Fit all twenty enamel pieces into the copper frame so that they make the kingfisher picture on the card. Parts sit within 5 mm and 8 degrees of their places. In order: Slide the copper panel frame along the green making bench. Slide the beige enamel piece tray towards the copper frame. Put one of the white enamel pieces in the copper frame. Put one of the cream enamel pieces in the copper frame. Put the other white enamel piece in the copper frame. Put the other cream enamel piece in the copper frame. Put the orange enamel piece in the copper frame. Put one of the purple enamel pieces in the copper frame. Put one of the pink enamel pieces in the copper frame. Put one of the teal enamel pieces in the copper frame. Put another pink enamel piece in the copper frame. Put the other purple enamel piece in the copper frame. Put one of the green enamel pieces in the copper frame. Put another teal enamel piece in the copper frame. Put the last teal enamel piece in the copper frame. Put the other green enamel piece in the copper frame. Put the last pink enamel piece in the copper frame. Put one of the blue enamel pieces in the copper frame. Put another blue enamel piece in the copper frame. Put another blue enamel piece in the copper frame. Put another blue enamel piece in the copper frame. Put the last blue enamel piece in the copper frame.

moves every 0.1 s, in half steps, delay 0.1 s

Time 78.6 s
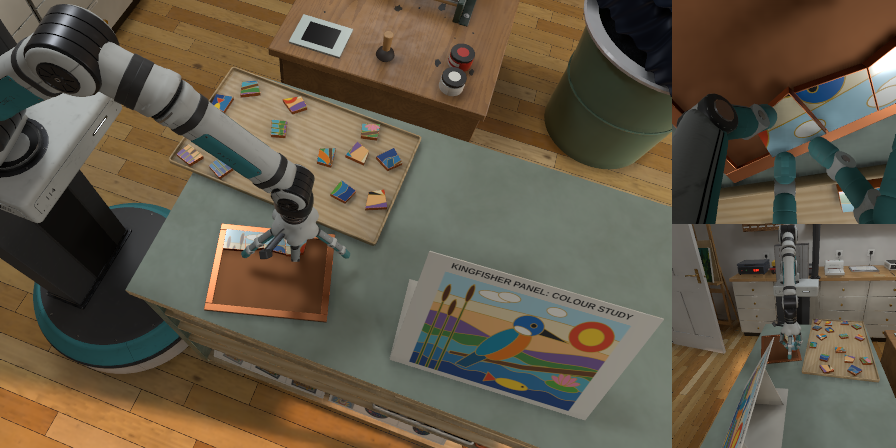C565 R485770366500600500499500600035t500477647i612464629m516525648r486521649l388464629e409641382

R497506505
R496502509
R496498507
hold
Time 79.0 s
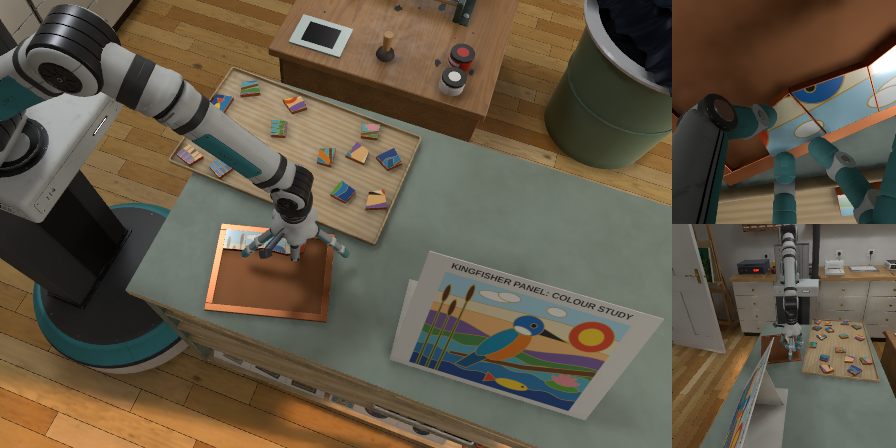C565 R485771368500600500499500600035t500477647i612464629m516525648r486521649l388464629e409641383

hold
Rt500491500m502502500r496506500
Rt500493498m503504500r497505499
Rt500493498m504506500r497505499
Rt500490499m502503500r496505500
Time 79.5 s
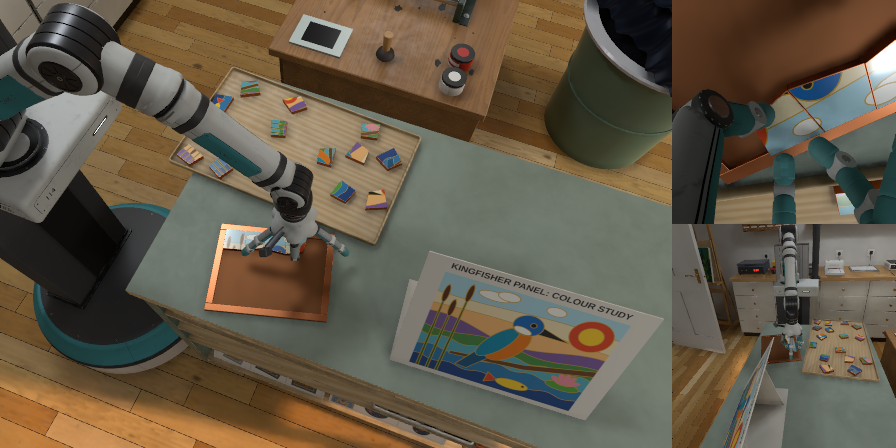C565 R485771368500600500499500600041t500473646i612464629m517525648r484523648l388464629e409641383

Rt500489501m501500499r497503500
Rt500492502m500498499
Rr499501499
hold
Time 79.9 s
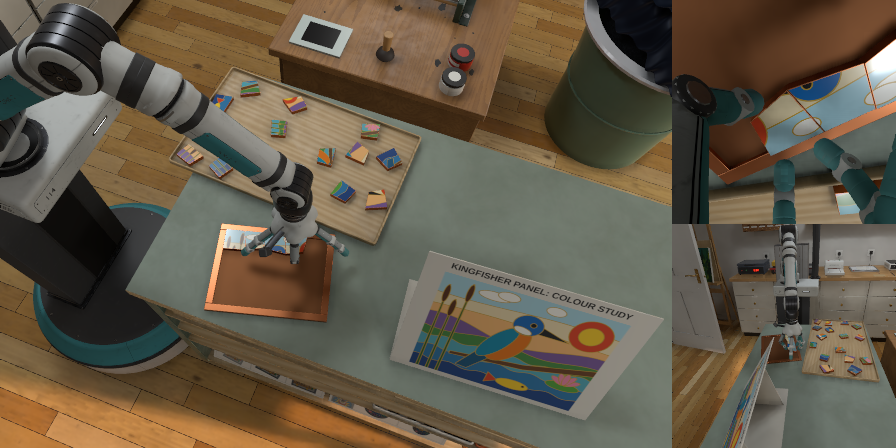C565 R485771368500600500499500600054t500461647i612464629m519527647r480527647l388464629e409641383

hold
R499488498
R496478501500502500500
R489470512500510500500
R477468528500522500500
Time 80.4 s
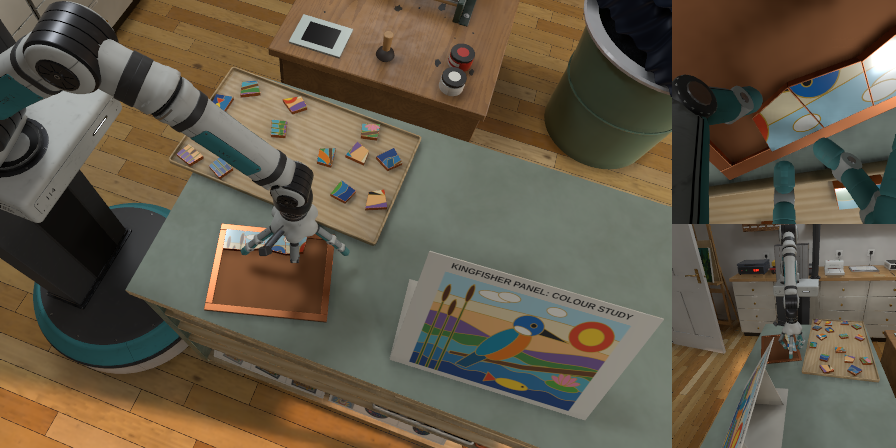C565 R485768368500600500501500600055t500461647i612464629m519527647r480528647l388464629e407639384

R460470548500540500500
R445480569500556500500
R435490583502568500500
R430496590502574500500
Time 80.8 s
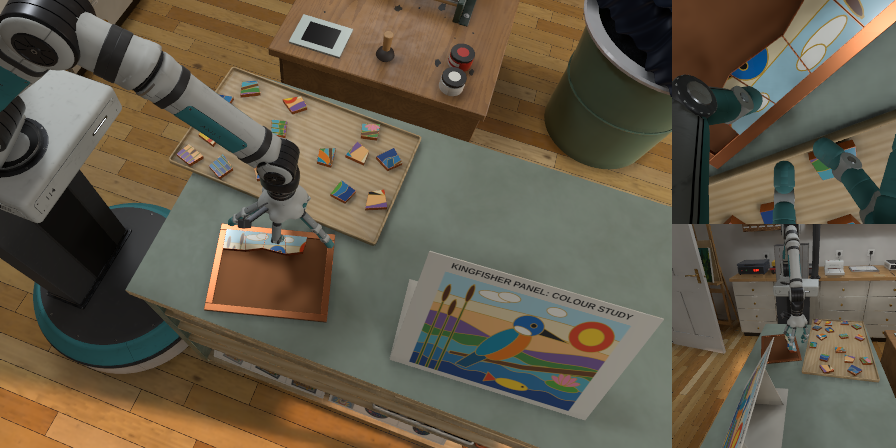C565 R475763381500600500535500594055t500461647i612464629m519527647r480528647l388464629e399630391

R427498592502576500500
R427498592502576500500
R430498590501576502500
R430498590501576502500
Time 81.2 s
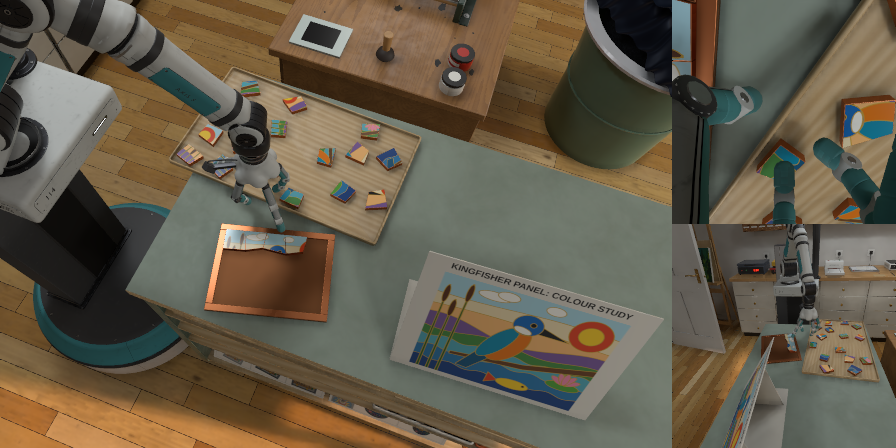C565 R462763399501600500576499565055t500461647i612464629m519527647r480528647l388464629e393625397

R429498592500576500500
R429498592500576500500
R430500590502574500500
R431502586502572500500
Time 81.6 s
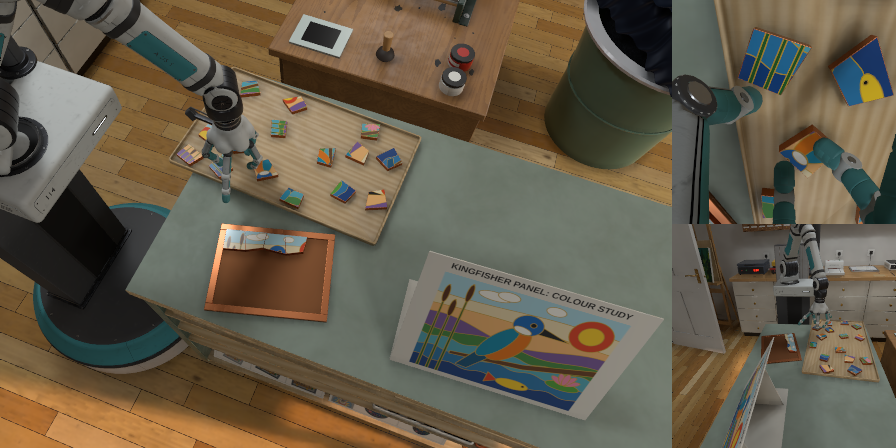C565 R447763420501600499599500512055t500461647i612464629m519527647r480528647l388464629e385620406

R436504580502566500500
R444510571502560500500
R459512552502544500500
R474512533502528500500
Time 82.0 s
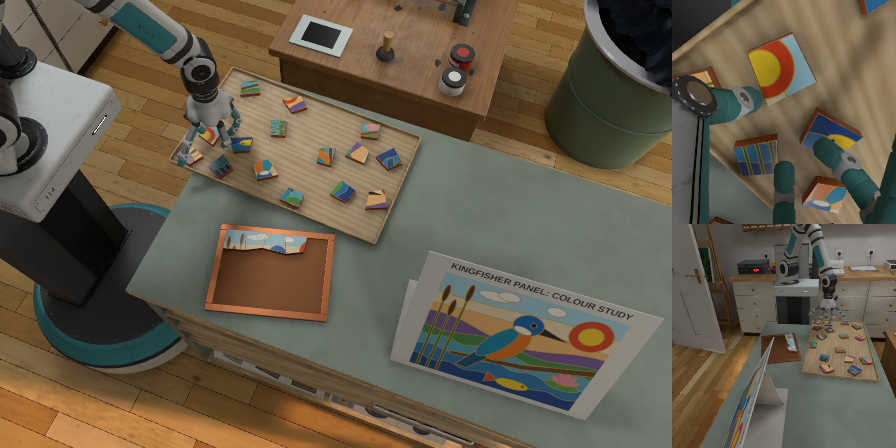C565 R432765439500600499591499458055t500461647i612464629m519527647r480528647l388464629e379619415

R486506515502514500500
R495502505502504500500
hold
hold
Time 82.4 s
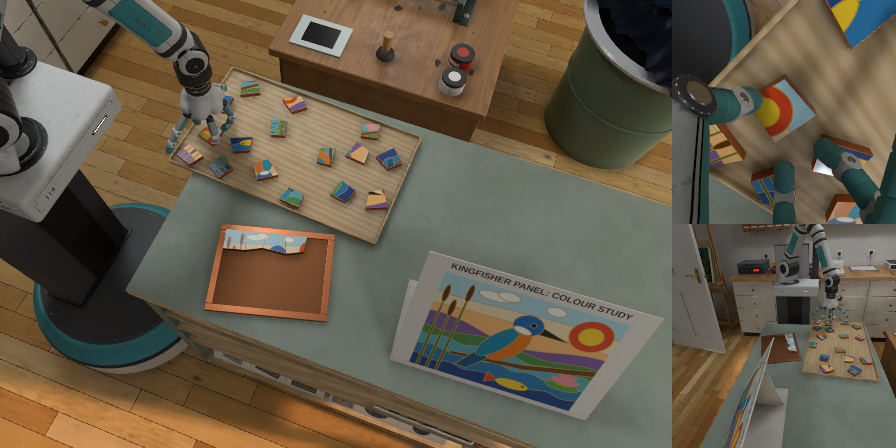C565 R429767443500600500587500450055t500461647i612464629m519527647r480528647l388464629e379619416

hold
hold
R497512497
R497526497
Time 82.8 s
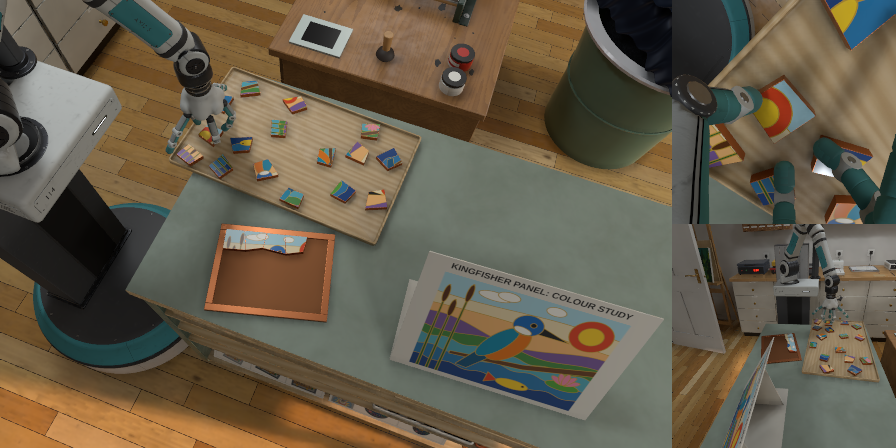C565 R429768442500600500587500450055t500461647i612464629m519527647r480528647l388464629e380620417

R498524500
R498514500
R498506500
hold
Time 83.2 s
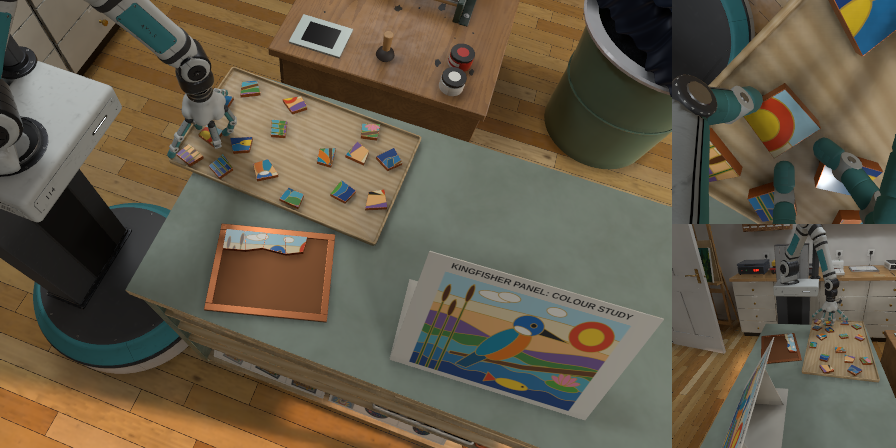C565 R429772443500600500587500450055t500461647i612464629m519527647r480528647l388464629e383621418

hold
Rt500511500m497495500r504495500
Rt500510501
Rt500511500m496495500r504494500
Rt500511500m496494500r504494500
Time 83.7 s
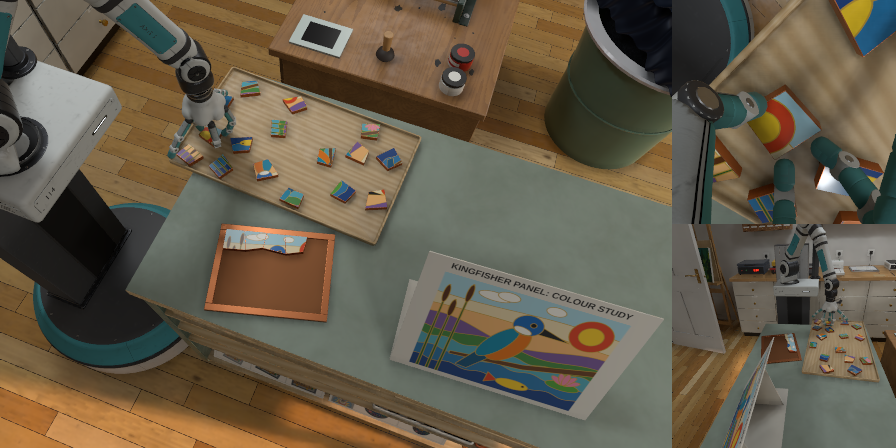C565 R429772443500600500587500450045t500468647i612464629m517524647r482525647l388464629e383621418

Rt500512499m497496499r503493499
Rt500513498m498496499r504491498
Rt500515495m496493497r504488496
Rt500516492m495489496
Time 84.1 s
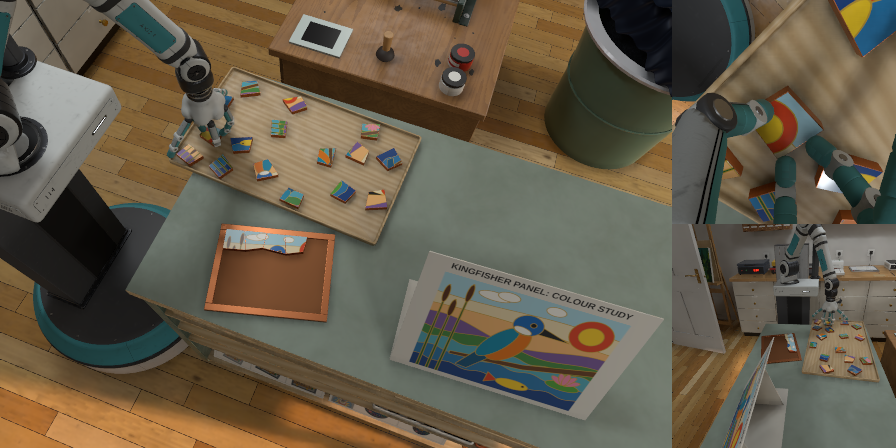C565 R429771443500600500587500450039t500474649i612464629m515522648r484525649l388464629e383621418

Rt500513492m495488495r503486495
Rt500510493m496488495
hold
hold
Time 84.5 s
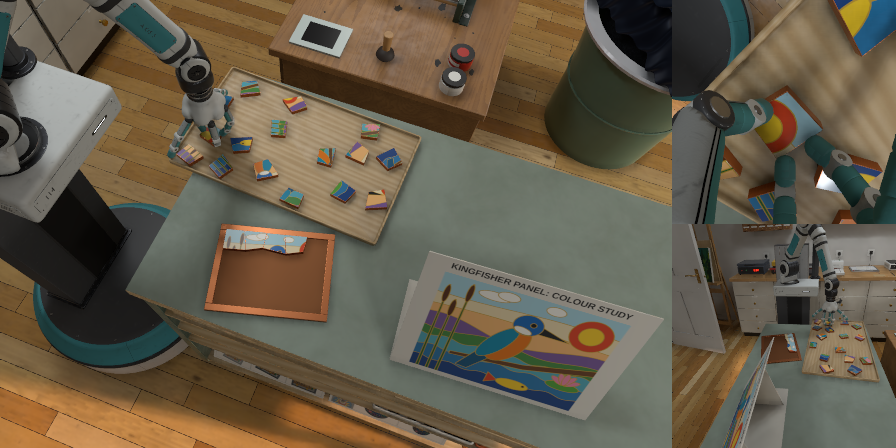C565 R429771443500600500587500450039t500472648i612464629m514521648r483524649l388464629e383621418

R497484497
R499470496
R509466488500498500500
R520474474500496500500
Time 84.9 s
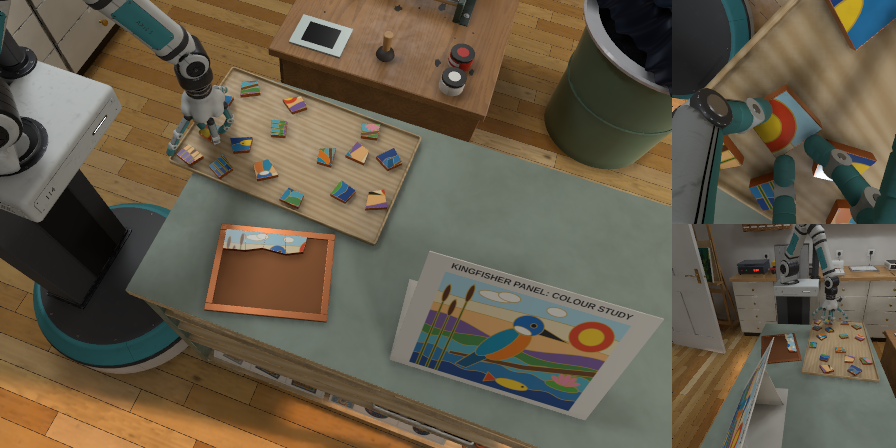C565 R430768442500600500587500451038t500472648i612464629m515520648r484523649l388464629e380620417

R540480452500494500500
R557486433500492500500
R568494421500490500500
R573498414500490500500
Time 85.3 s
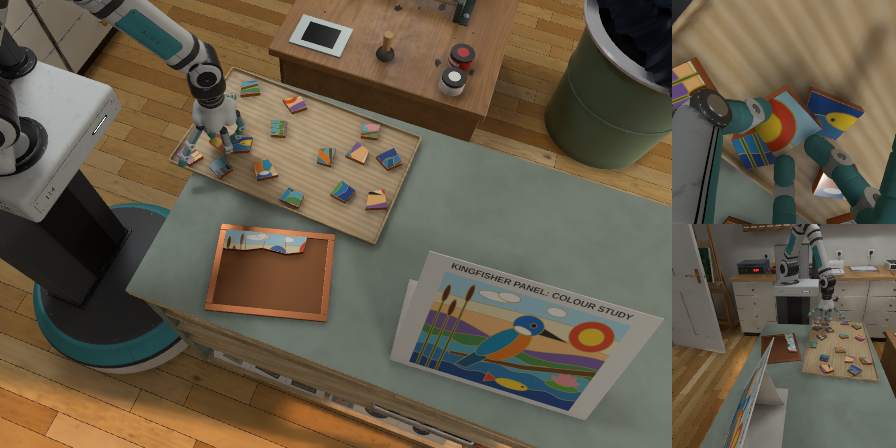C565 R442764428500600500590500456038t500472648i612464629m515520648r484523649l388464629e383620409

R576498413500488500500
R576498413498488500500
R576498413499490498500
R574498412499490498500
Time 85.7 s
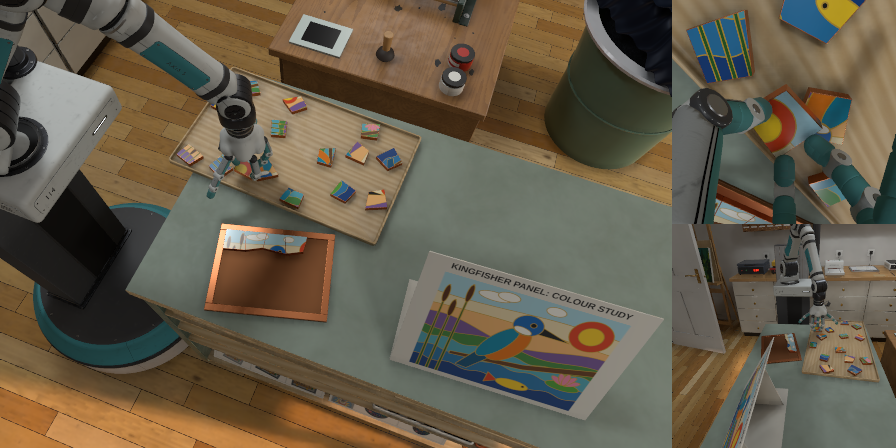C565 R459764409500600501593501464038t500472648i612464629m515520648r484523649l388464629e392624401

R574498412498488500500
R575498415498488500500
R575498415499490498500
R574498412499490498500
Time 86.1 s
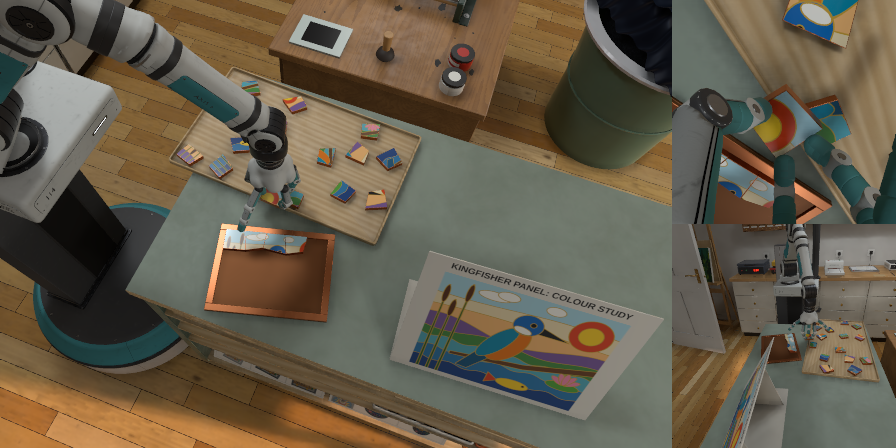C565 R476764390500600500596500472038t500472648i612464629m515520648r484523649l388464629e402632393

R574498412500488498500
R573500414500488498500
R565504423498490500500
R555508433498492500500
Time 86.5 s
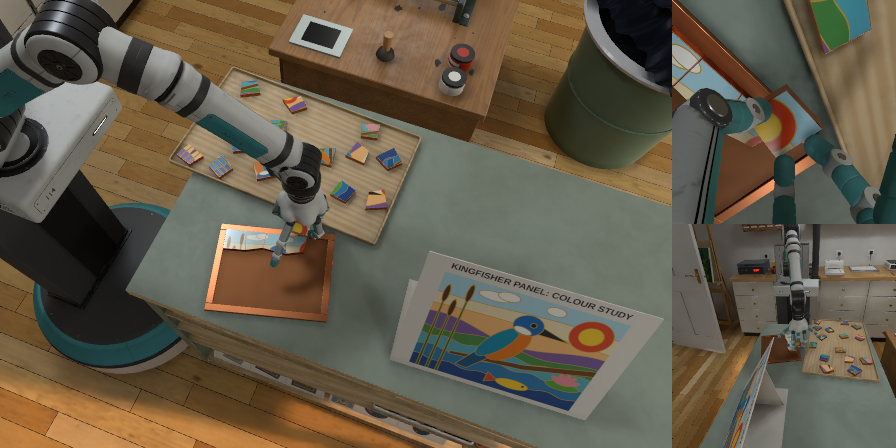C565 R492765371499600500598501481038t500472648i612464629m515520648r484523649l388464629e410643385

R540508452499494498500
R523508471
R509504486
hold
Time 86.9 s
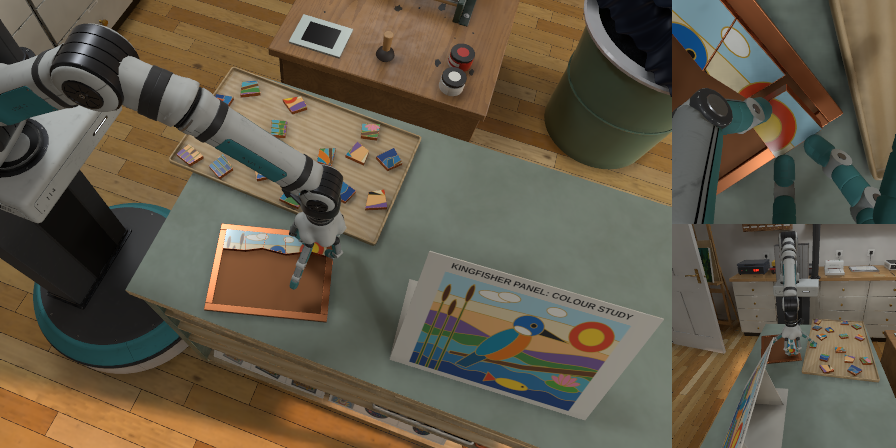C565 R499767364500600500599500484038t500472648i612464629m515520648r484523649l388464629e414649381

hold
hold
R498506500
R496514499500502500500
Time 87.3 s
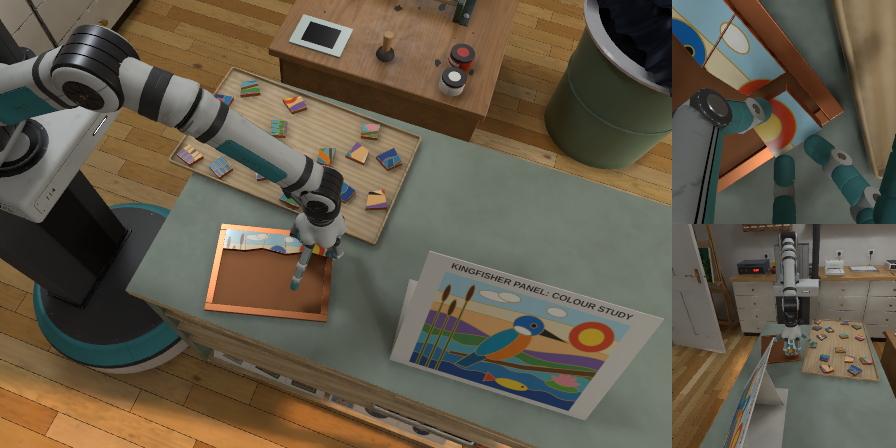C565 R499767364500600500599500483038t500472648i612464629m515520648r484523649l388464629e415649381

R492512500
R490506500
R492500500
R494500499
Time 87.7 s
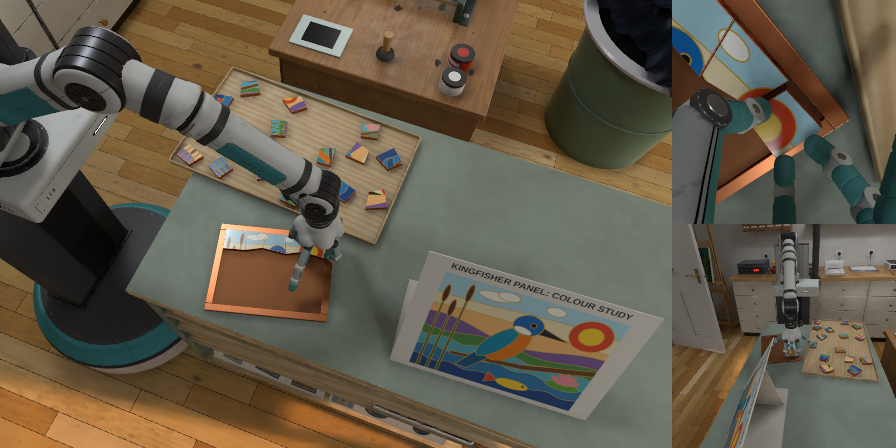C565 R498770364500600500598500483038t500472648i612464629m515520648r484523649l388464629e415649381

R498502500
R498506500
R501504504
R503500507
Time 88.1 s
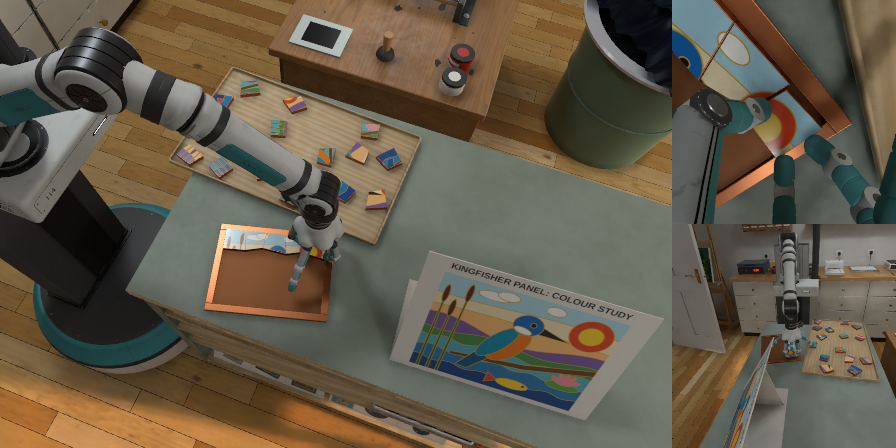C565 R498771364500600500598500483038t500472648i612464629m515520648r484523649l388464629e415650381

hold
hold
hold
Rt500490499m502503500r497504499
Rt500493498m503505500
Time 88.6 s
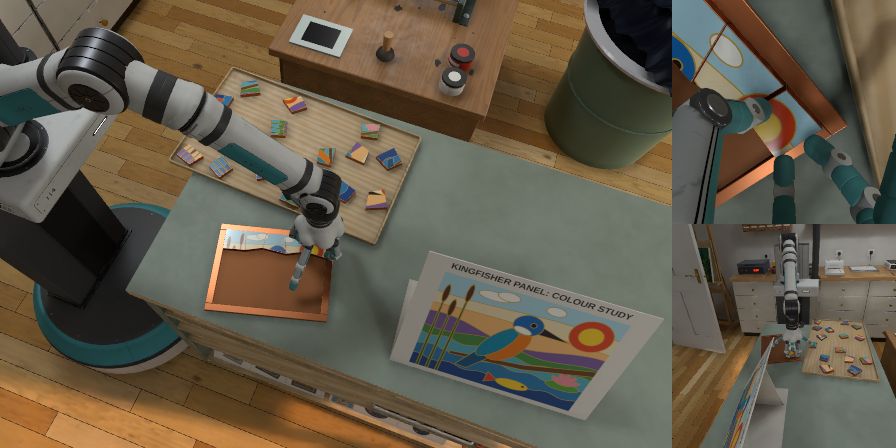C565 R498771365500600500598500483038t500471648i612464629m514520648r483523649l388464629e415650381

Rt500493497m504506500
Rt500495500m502503500r499502499
Rt500499501m500500499r501500499
Rt500501502r501499500
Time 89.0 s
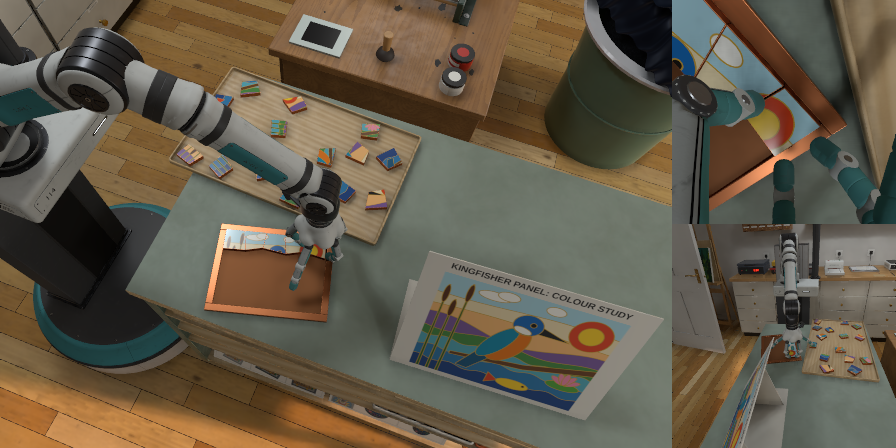C565 R498771365500600500598500483050t500462646i612464629m517524647r481526647l388464629e415650381

Rr501499500
Rt500502500m500499500
hold
hold
R498488500
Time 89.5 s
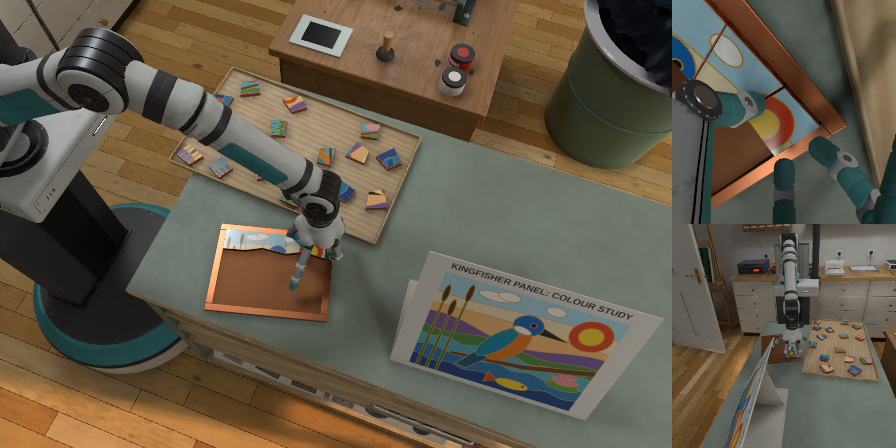C565 R498771365500600500598500483047t500465647i612464629m517523647r482525647l388464629e415650381

R496478501500502500500
R483470510500512500500
R466468523500522500500
R441470540500540500500
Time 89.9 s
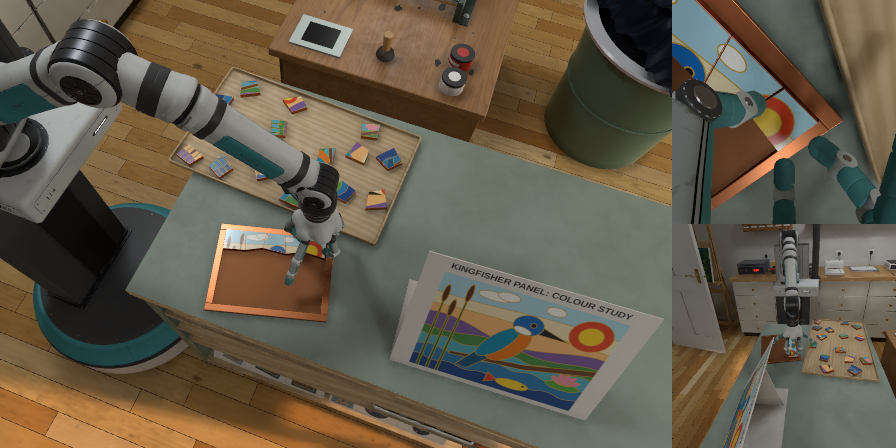C565 R495766368500600500597500474047t500465647i612464629m517523647r482525647l388464629e412645383

R419480557502556500500
R404490570502568500500
R396496574500574500500
R394498576500574500500
